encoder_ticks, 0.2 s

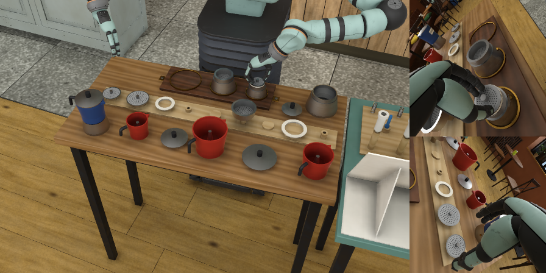R joints 25 88 -13 115 113 -65 9, 456 -331 970, 0 0 -100, 77 64 1, 74, tips 13 -4 105, 18 83 105, 3 82 105. L joints 56 70 -60 128 95 -59 15, 377 130 876, -9 1 -100, -34 94 4, 26, tips 12 -20 104, 18 -59 105, 3 -58 106. Torso joints 225. Base. Camera 1501 292 1788, -66 -20 -73, -28 96 -1
2334,3053,1897,3360,3329,1308,2155,74,13,-4,105,18,83,105,3,82,105,2690,2839,1369,3502,3127,1380,2214,26,12,-20,104,18,-59,105,3,-58,106,225,0,0,2048

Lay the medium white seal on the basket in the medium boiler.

2417,2988,1817,3375,3247,1284,2237,73,13,-4,105,17,82,105,3,82,105,2690,2839,1369,3501,3128,1380,2212,26,12,-19,105,18,-58,105,4,-58,105,225,0,0,2048
